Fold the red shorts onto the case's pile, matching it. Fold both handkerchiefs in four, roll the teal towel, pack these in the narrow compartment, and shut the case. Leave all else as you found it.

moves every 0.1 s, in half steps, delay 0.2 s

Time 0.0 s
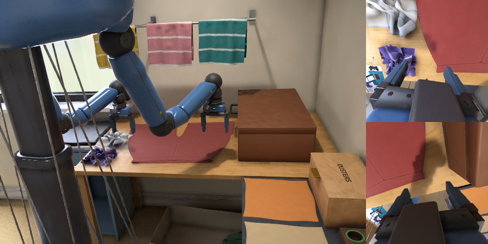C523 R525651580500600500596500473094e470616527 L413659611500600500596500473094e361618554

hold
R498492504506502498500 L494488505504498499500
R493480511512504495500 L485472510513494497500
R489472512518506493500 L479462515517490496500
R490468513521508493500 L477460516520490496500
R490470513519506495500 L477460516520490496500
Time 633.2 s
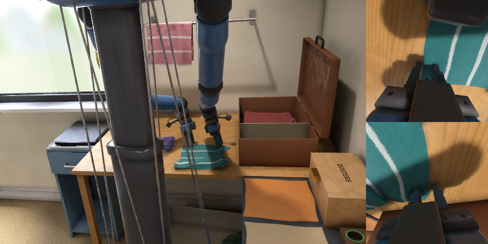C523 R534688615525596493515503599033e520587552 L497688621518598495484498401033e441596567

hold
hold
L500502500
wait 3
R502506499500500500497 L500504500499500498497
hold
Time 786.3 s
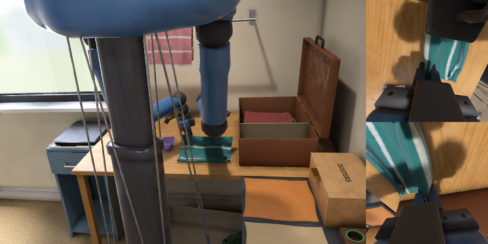C523 R531677601525597496516500599015e520619524 L496677606518598497484500401016e430620551

R504458533 L504460533
R503460532 L504460533
R503460532 L504460530
R504460530 L503460529
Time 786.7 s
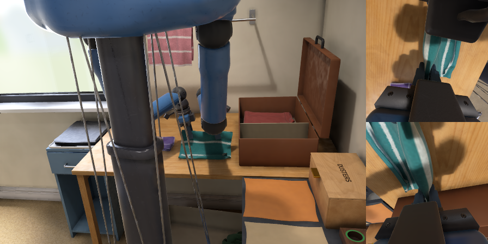C523 R531670606525597496516500599015e520617530 L497670612519598497484500401016e433619555

R504462530 L504462530500498500500
R504462530 L504464530
R504466533 L504466533
R504470533 L504470533
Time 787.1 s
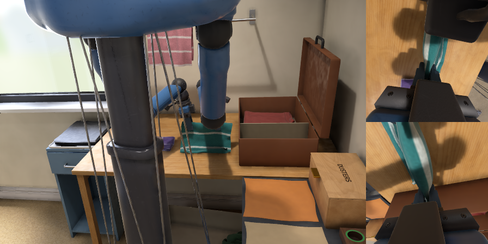C523 R532661613525597496516500599015e520614537 L498661619519598497485500401016e437618561

R504472533 L504472533
R504474533 L504474533
R504474533 L504474533
R504474533 L504474533
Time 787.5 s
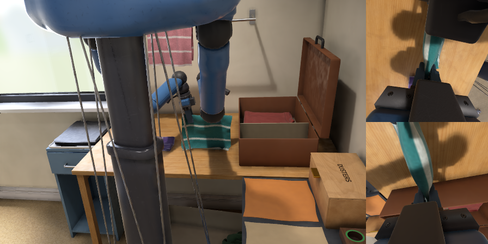C523 R533655621525597496516500599015e520611545 L498655626519598497485500401016e441615567

R504474533 L504474533
R504476530 L504476530
R503484519502500499500 L503486519
hold
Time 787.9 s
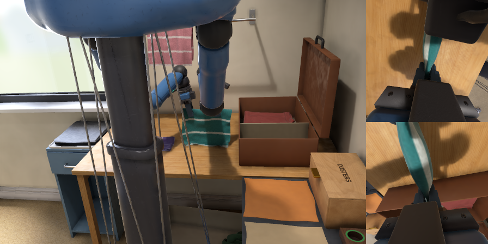C523 R534649628525597496516500599015e521606553 L499649633519598497485500401016e444612573

L499498498
hold
hold
hold
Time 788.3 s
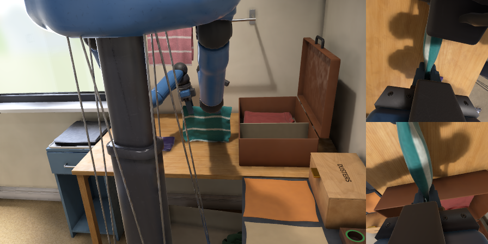C523 R534648630526597496516500599015e521606553 L500648635519598497485500401016e444612574

hold
hold
hold
hold
